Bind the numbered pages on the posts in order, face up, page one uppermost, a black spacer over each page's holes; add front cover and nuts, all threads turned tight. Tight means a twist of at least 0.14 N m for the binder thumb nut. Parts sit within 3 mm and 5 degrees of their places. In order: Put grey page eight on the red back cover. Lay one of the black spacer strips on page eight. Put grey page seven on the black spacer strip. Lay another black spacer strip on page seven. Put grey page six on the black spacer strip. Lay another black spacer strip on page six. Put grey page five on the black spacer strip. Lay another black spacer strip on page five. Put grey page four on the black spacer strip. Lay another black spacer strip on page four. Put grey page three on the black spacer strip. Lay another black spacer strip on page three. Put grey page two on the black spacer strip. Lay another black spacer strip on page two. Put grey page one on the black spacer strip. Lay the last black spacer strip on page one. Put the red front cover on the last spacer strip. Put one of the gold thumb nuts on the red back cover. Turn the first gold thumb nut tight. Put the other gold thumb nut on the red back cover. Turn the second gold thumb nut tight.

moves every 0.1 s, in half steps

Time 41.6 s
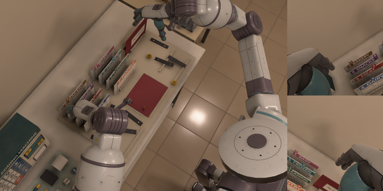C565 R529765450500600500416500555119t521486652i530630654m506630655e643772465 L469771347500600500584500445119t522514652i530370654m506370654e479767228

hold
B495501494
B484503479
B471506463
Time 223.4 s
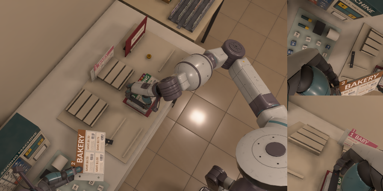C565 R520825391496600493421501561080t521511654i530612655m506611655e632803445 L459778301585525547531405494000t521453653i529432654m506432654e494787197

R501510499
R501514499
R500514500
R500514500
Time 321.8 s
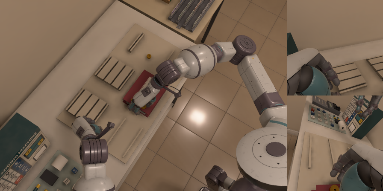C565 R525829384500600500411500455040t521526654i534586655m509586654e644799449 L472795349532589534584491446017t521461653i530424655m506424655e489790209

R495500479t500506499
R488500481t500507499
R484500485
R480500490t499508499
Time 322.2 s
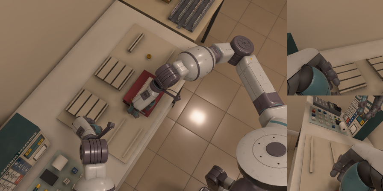C565 R523829380500600500411500455039t523527654i534586655m509586654e641799449 L472795349532589534584491446017t521461653i530424655m506424655e489790209

R477500495t498508499
R476500503t497507499
R476500508t495505499
R479500514t493503499e493494499
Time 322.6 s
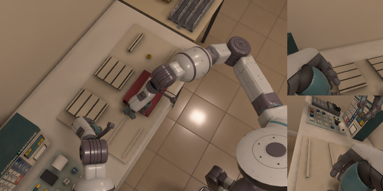C565 R519829379500600500411500455032t526534653i534586655m509586654e637800447 L472795349532589534584491446017t521461653i530424655m506424655e489790209

R483500519t492500499
R488498522t493497500
R494500524t494494501
R500502524t496492501
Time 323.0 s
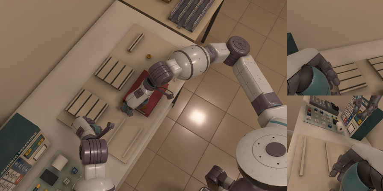C565 R516829382500600500411500455028t520538652i534586655m509586654e636799447 L472795349532589534584491446017t521461653i530424655m506424655e489790209

R504502522t497490502
R511502521t500490502
R516500518t501489502
R520500510t503491501
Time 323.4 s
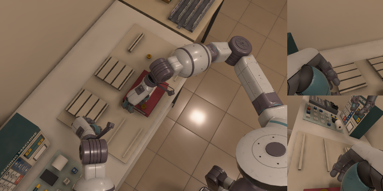C565 R518829387500600500411500455036t516530653i534586655m509586654e640799448 L472795349532589534583491446017t521461653i530424655m506424655e489790209

R520500505t504494501
R520500499t504498500
R518500495t504501500
R517500491t502504500
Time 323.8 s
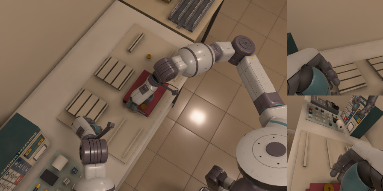C565 R522829387500600500411500455042t520524654i534586655m509586654e643800449 L472795349532589534583491446017t521461653i530424655m506424655e489790209

R515500489t502505500
R518500498t501505499
R523500507t501505499
R517500508
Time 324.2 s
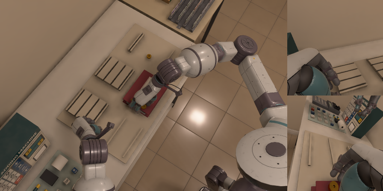C565 R526829386500600500411500455036t522530653i534586655m509586654e647800450 L472795349532589534584491446017t521461653i530424655m506424655e489790209

Rt499500500e509494502
hold
hold
R499500501500476500500t500501500i500497499m500499500
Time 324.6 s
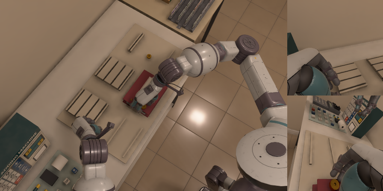C565 R527829387500600500411500455036t521530653i534586655m509586654e648799450 L472795349532589534584491446017t521461653i530424655m506424655e489790209

R499500501500454500500t500504500i500494499m500495500
R497500500500444500500t500508500i500491500m500492500
R497500500500448500500t500510500i500491500m500490500
R499498499499466499500t500503500i499500500m500499500e476502494
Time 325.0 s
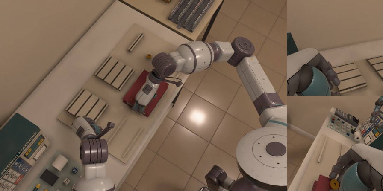C565 R527829387499600500433500426021t521537653i534578655m509579654e643802449 L472795349532589534584491446017t521461653i530424655m506424655e489790209

Rt501510497i499496498m500496498
Rt502520493i498491497m499492496
Rt502519494
Ri499490497m500492497
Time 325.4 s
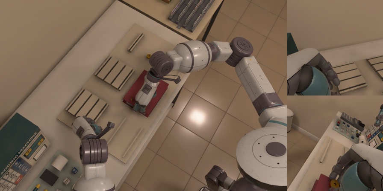C565 R527829387500600500437500422016t522541652i533577654m508577653e641802448 L472795349532589534584491446017t521461653i530424655m506424655e489790209

Rt502517494m500491497
R500500500t502518494
hold
R500502500
R500504500
R500506500
R500506500500506500500t502520493i498490497
R500508500500532500500t502523492i498488497m500490496
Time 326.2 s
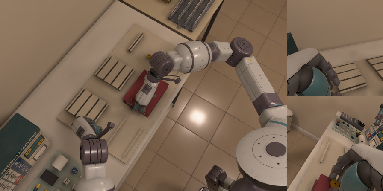C565 R527829387500600500436500423015t522541652i534577654m509576653e642802448 L472795349532589534584491446017t521461653i530424655m506424655e489790209

R501510499501558499500t503526491i498487496m499488495
R501510499501572499500t504527490i498487496
R500510500500576500500
R500508500501578501500t507525491e514480505
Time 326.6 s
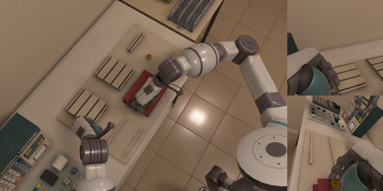C565 R527829387501600500411501455014t517542652i534575654m508576653e648799450 L472795349532589534584491446017t521461653i530424655m506424655e489790209

R500508500501576501500t509524492i497489496m500489495e497480500
R497508500501564501500t510519494i497491497m500491496e490488499
R499508501500550500500e480494495
R499508501501544499500t512519495i498492498e479496497
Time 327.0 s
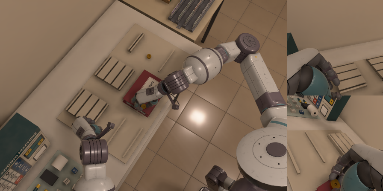C565 R527829386500600499400500506014t515542651i534575654m508577653e646796450 L472795349532589534584491446017t521461653i530424655m506424655e489790209

R499508501501544499500t513519494i498492497e473496494
R499508501503544500500e469494493
R500508503501544499500e469496493
R500508503500544500500t509521493i498491497m500489496e466496490
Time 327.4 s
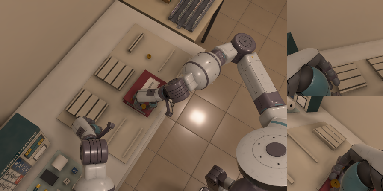C565 R527829386500600500407500536014t519541652i534576654m508576653e641794449 L472795349532589534583491446017t521461653i530424655m506424655e489790209

R499508501503544500500t509522493i497488497m500489496
R499508501503544500500t510523492i497488496
R499508501501542499500
R500508503501528499500t508522492i497490496
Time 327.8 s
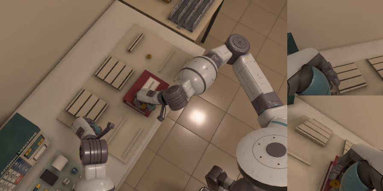C565 R527829386499600500422500562014t520541652i534575654m508577654e633794447 L472795349532589534584491446017t521461653i530424655m506424655e489790209

hold
Rt508521493i498491497m500489495
hold
R500508503500504500500t507522493i498489497m500488495
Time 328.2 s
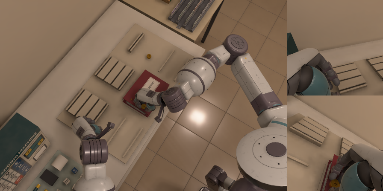C565 R527829386499600500424500565015t521541652i534576654m509577654e631794446 L472795349532589534584491446017t521461653i530424655m506424655e489790209

R500508503500514500500
R500508503501524499500
R500510500501530499500e467492489
R500510500501528499500e473478491
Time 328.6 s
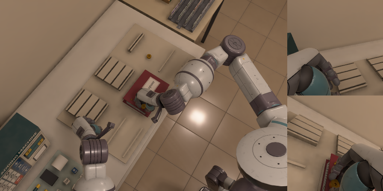C565 R527829386499600500434500575015t520541652i534575654m509577654e627793445 L472795349532589534584491446017t521461653i530424655m506424655e489790209

R500508503501518499500t509521493i497490496m499489495e484480494
hold
Rt510520494i497491497m499491496
hold
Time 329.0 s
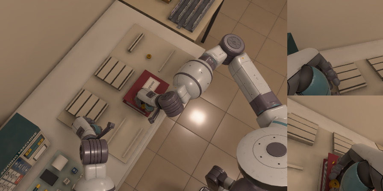C565 R527829386500600500439500579015t519541652i533576654m509576653e625790444 L472795349532589534584491446017t521461653i530424655m506424655e489790209

Rt508516495i498492497m500493497
R500506503500496500500t503505499i500497499m500498499
R500504503500488500500t500499500i501500500m501500500
R500500500500486500500i500501500m500501500
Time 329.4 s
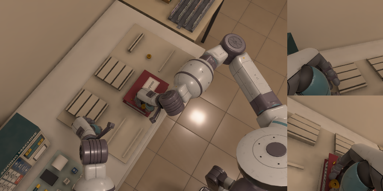C565 R527829386500600500435500576018t520539652i534577654m509577653e627790445 L472795349532589534584491446017t521461653i530424655m506424655e489790209

R500498500500486500500
R500496500500490500500t500499500i499501500m500501500
R500490503500494500500t500498500i500503500m500503500
R501470511t501493500i500507500m500507500
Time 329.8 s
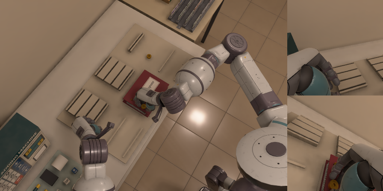C565 R527827386500600500430500571022t519537653i534580654m509580654e629790445 L472795349532589534584491446017t521461653i530424655m506424655e489790209

R503456527m500507500
R506468562500504500500m500504501e545478516
R512492594t501498501
R514504613500506500500
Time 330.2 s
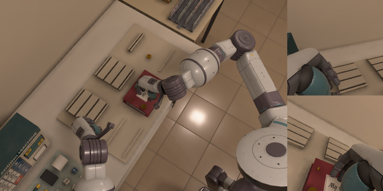C565 R528822398500600500431500572034t520531653i534585654m509585654e637787448 L472795349532589534584491446017t521461653i530424655m506424655e489790209

R513506614500506500500
R511504613500506500500e567504515
R513504611500506500500e564502512
R513504611501506501500e557504508
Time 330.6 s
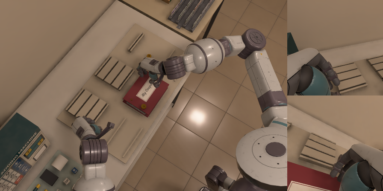C565 R532823426501600500435501576034t521531653i534585654m509585655e652788451 L472795349532589534584491446017t521461653i530424655m506424655e489790209

R513504611501506501500e553504507
R514506613501506501500e547504505
R511504613500506500500e540504504
R511502610500506503500e536502502
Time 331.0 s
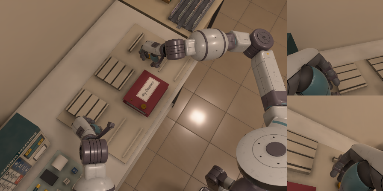C565 R534824447501600500438501578034t521531653i534585654m509585655e661789452 L472795349532589534584491446017t521461653i530424655m506424655e489790209

R512506603501504501500e528504501
R509516576501504501500e518508500
R505526545
R502522518
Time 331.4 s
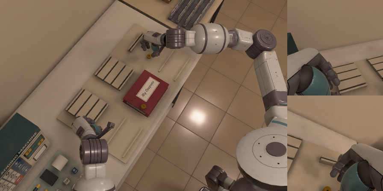C565 R536828464500600500440500580034t521531653i534585654m509585655e666791453 L472795349532589534584491446017t521461653i530424655m506424655e489790209

R500508506
hold
hold
hold
hold
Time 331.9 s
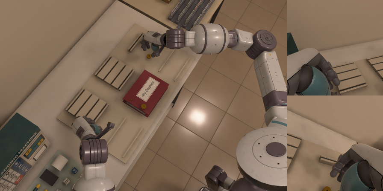C565 R536828464500600500440500580034t521531653i534585654m509585655e666791453 L472795349532589534584491446017t521461653i530424655m506424655e489790209

R503518500
R506534500
R504542501
R500540500
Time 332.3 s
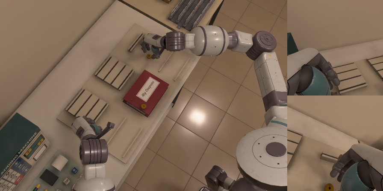C565 R537833464500600500440500580034t521531653i534585654m509585655e668794452 L472795349532589534584491446017t521461653i530424655m506424655e489790209

R499536499
R500528500e503506500
R500518500
hold
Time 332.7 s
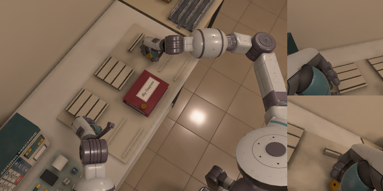C565 R537840464500600500440500580034t521531653i534585654m509585655e668796452 L472795349532589534584491446017t521461653i530424655m506424655e489790209

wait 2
R500502500t501503500m500498500
R500500500t501506500i500496501m500495500
Ri500493501m500492500
Rt500506500i500490500m500495500
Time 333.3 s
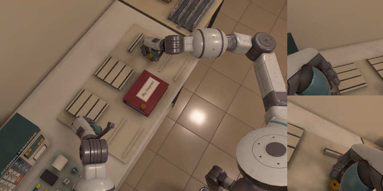C565 R537840464500600500440500580025t522535654i534582655m509580655e668796452 L472795349532589534584491446017t521461653i530424655m506424655e489790209

R500500500t500505500i500494500m500495500
Rt500505500i500495500m500496500
Rt500504499i499498499m500498499
Rt500508497i499496498m500497498
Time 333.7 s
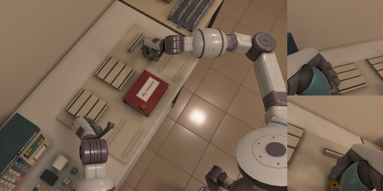C565 R537840464500600500440500580018t522538654i534576655m509577655e668796452 L472795349532589534584491446017t521461653i530424655m506424655e489790209

R500498500t501510497i499495498m500497498
R500492500t501510497m500496498
R500474500t501510497
R500458497500498500500t501511497i499493498m500495498
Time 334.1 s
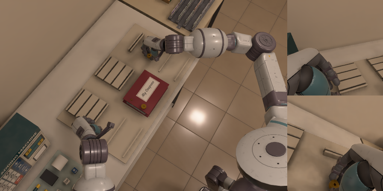C565 R537838464500600500440500580017t522539653i534576655m509577654e668795452 L472795349532589534584491446017t521461653i530424655m506424655e489790209

R494440486500490500500
R490434472500480500500e499470501
R487452461500470500500
R484474456500464500500
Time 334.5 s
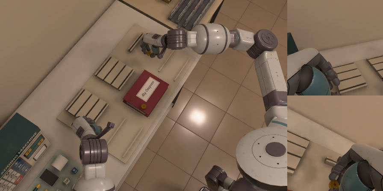C565 R535826459500600500429499571016t522539653i534576655m509576654e667790453 L472795349532589534583491446017t521461653i530424655m506424655e489790209

R483492453499460499500
R483496453500460500500
R483498453499462501500
R482498451497462500500
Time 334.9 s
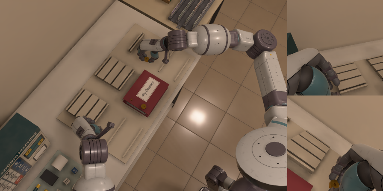C565 R531824449500600501412500547016t522539653i534576655m509576654e666791453 L472795349532589534584491446017t521461653i530424655m506424655e489790209

R482498451497462500500e487498499
R483496453499462501500
R483496453500462500500
R485498451500462500500
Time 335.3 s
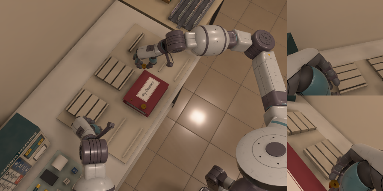C565 R528824440500600501403500524016t522539653i534576655m509576654e664791452 L472795349532589534584491446017t521461653i530424655m506424655e489790209

R482496451499462501500
R483496453497462500500
R483498453499462499500e470502497
R483498453500460500500e473502497
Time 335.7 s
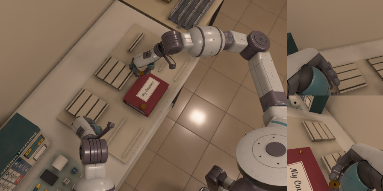C565 R524823428500600501400500492016t522539653i534576655m509576654e658793452 L472795349532589534584491446017t521461653i530424655m506424655e489790209

R483496453499460501500e469504496
R483496453497462500500
R483498453499462499500
R482498451500462500500
